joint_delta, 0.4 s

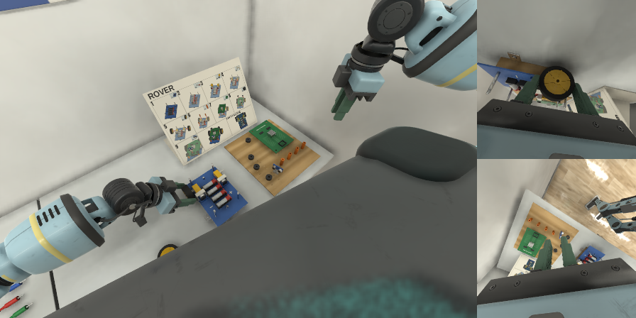R joints 69 85 -34 121 95 -105 -22, 355 -438 1066, 0 0 -100, -84 55 0, 19. L joints 78 31 -89 96 -110 40 166, 463 1 804, 14 -61 -78, 98 22 0, 64. Torso joints 463. Base. Camera 143 -34 1371, 52 -27 -81, -46 -89 0

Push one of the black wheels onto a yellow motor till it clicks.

L497500502499501490494514 B500500500
